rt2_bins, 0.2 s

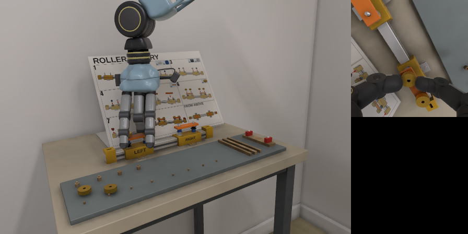R 824 -370 68, 0 1 -100, -13 99 1, 17, tips 0 -22 158, 30 109 169, 0 18 160, -30 109 169. Camera 618 261 272, 18 -95 -26, -98 -17 -5

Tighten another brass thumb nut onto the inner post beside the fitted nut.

0 128 128 128 127 128 59 251 128 128 128 128 126 130 128 127 128 128 124 131
